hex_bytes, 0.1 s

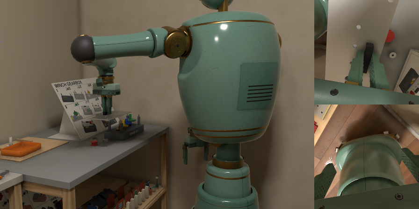R 190 519 1568, 0 100 0, 88 0 47, 110. L -216 246 1403, 0 100 0, -92 0 40, 12. Base. Camera 1202, 0 15 99, 100 0 0

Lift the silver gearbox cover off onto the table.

8008008008008008000008587E8902800800800FFF800800800
